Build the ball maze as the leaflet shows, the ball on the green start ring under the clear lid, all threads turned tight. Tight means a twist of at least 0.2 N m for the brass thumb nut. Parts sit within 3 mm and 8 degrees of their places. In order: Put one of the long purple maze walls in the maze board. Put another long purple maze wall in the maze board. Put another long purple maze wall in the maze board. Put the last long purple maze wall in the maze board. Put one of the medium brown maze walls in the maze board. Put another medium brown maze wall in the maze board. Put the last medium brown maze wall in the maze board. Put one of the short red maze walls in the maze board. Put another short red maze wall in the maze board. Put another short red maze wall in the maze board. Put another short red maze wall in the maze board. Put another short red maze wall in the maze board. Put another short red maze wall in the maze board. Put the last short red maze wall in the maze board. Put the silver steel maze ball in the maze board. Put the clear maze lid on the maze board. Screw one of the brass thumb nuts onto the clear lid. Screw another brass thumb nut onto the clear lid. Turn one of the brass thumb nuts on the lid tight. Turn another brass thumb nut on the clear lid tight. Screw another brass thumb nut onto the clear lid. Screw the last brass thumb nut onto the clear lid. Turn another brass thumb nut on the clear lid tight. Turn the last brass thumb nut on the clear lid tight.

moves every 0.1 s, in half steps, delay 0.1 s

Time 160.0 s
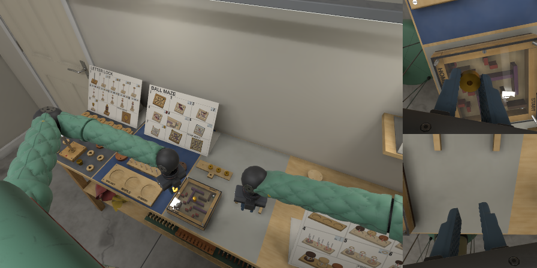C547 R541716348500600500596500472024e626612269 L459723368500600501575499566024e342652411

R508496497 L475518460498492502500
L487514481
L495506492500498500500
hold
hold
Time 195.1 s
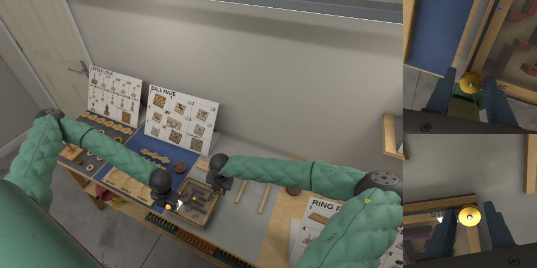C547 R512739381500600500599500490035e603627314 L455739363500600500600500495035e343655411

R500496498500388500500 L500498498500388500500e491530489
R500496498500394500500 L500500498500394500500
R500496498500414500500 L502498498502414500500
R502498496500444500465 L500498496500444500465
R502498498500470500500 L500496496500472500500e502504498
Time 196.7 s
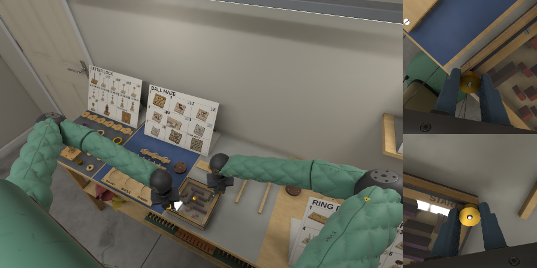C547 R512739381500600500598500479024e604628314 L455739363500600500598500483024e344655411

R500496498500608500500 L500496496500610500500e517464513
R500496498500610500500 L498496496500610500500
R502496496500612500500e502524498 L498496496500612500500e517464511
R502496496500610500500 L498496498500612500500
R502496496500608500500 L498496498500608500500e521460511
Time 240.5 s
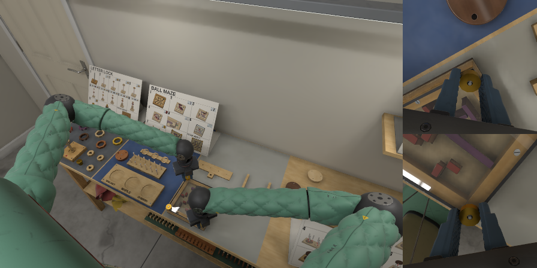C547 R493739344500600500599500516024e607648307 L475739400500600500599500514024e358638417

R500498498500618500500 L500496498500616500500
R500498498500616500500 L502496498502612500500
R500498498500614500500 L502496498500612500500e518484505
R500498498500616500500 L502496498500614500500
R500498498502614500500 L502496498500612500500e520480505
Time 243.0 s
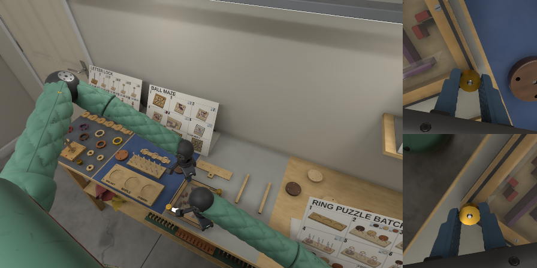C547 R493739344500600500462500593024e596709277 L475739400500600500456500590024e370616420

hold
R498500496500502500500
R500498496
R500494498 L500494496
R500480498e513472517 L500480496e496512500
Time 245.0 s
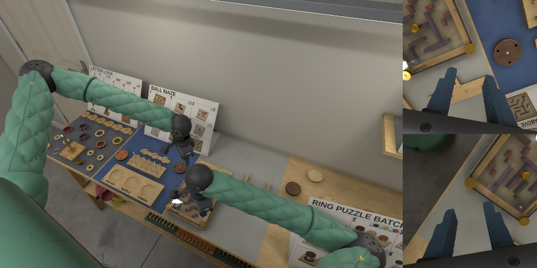C547 R493704343500600500463500593034e604679296 L475704400500600500456500590034e358603415

hold
hold
hold
hold
hold
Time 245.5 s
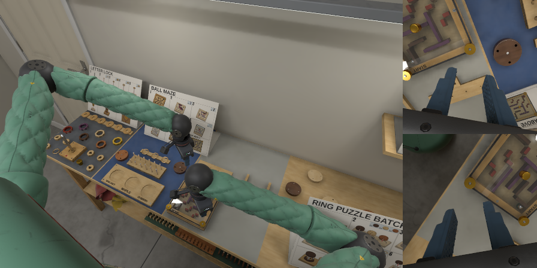C547 R493704344500600500463500593034e604679296 L475704400500600500455500590034e358603415

done
